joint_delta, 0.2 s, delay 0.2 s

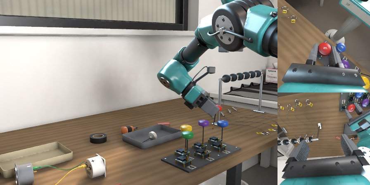R joints -11 30 84 -21 70 19, 657 -258 328, 0 0 -100, 0 100 0, 94. L joints -22 71 52 23 97 56, 626 -103 125, -71 -36 -60, -49 87 5, 33. Camera 117 720 357, 72 -67 -18, -68 -73 -1

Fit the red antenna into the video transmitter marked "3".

L507529462533571453467
